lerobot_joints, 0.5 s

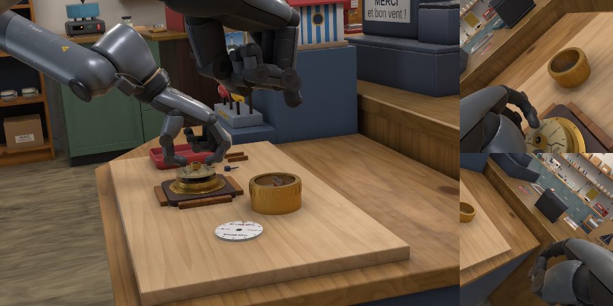R joints 59 87 -28 109 -87 74 -161, 516 -193 1085, 8 3 -100, 92 37 8, 0, tips 35 77 95, 30 110 120, 6 40 65, -13 38 60. L joints 111 99 -122 129 64 -42 58, 552 291 907, -1 1 -100, -99 10 1, 15, tips 18 -24 108, 26 -68 109, 6 -44 75, -13 -40 66. Torso joints 538. Camera 383 -698 1195, 22 94 -26, 97 -24 -7
{"right_j1.pos": 59.4, "right_j2.pos": 87.5, "right_j3.pos": -27.9, "right_j4.pos": 109.4, "right_j5.pos": -86.8, "right_j6.pos": 74.0, "right_j7.pos": -161.4, "right_grip.pos": 0, "right_thumb_x.pos": 35.3, "right_thumb_y.pos": 77.0, "right_thumb_z.pos": 94.6, "right_index_x.pos": 29.5, "right_index_y.pos": 109.9, "right_index_z.pos": 120.3, "right_middle_x.pos": 5.6, "right_middle_y.pos": 40.2, "right_middle_z.pos": 64.8, "right_ring_x.pos": -13.0, "right_ring_y.pos": 37.9, "right_ring_z.pos": 59.8, "left_j1.pos": 110.7, "left_j2.pos": 99.3, "left_j3.pos": -122.0, "left_j4.pos": 129.3, "left_j5.pos": 64.0, "left_j6.pos": -41.8, "left_j7.pos": 57.7, "left_grip.pos": 16, "left_thumb_x.pos": 17.6, "left_thumb_y.pos": -24.4, "left_thumb_z.pos": 107.8, "left_index_x.pos": 25.9, "left_index_y.pos": -68.2, "left_index_z.pos": 108.9, "left_middle_x.pos": 5.6, "left_middle_y.pos": -43.5, "left_middle_z.pos": 75.0, "left_ring_x.pos": -13.1, "left_ring_y.pos": -40.4, "left_ring_z.pos": 66.4, "t1.pos": 538.2}

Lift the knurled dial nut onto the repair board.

{"right_j1.pos": 59.4, "right_j2.pos": 87.5, "right_j3.pos": -27.9, "right_j4.pos": 109.4, "right_j5.pos": -86.8, "right_j6.pos": 74.0, "right_j7.pos": -161.4, "right_grip.pos": 0, "right_thumb_x.pos": 35.3, "right_thumb_y.pos": 77.0, "right_thumb_z.pos": 94.5, "right_index_x.pos": 29.9, "right_index_y.pos": 109.9, "right_index_z.pos": 120.3, "right_middle_x.pos": 5.6, "right_middle_y.pos": 40.3, "right_middle_z.pos": 64.7, "right_ring_x.pos": -12.5, "right_ring_y.pos": 37.3, "right_ring_z.pos": 60.4, "left_j1.pos": 110.4, "left_j2.pos": 99.0, "left_j3.pos": -122.0, "left_j4.pos": 129.3, "left_j5.pos": 63.5, "left_j6.pos": -41.7, "left_j7.pos": 58.3, "left_grip.pos": 6, "left_thumb_x.pos": 17.6, "left_thumb_y.pos": -29.4, "left_thumb_z.pos": 107.8, "left_index_x.pos": 25.5, "left_index_y.pos": -58.8, "left_index_z.pos": 108.9, "left_middle_x.pos": 5.6, "left_middle_y.pos": -44.2, "left_middle_z.pos": 74.2, "left_ring_x.pos": -13.2, "left_ring_y.pos": -40.4, "left_ring_z.pos": 66.5, "t1.pos": 538.2}
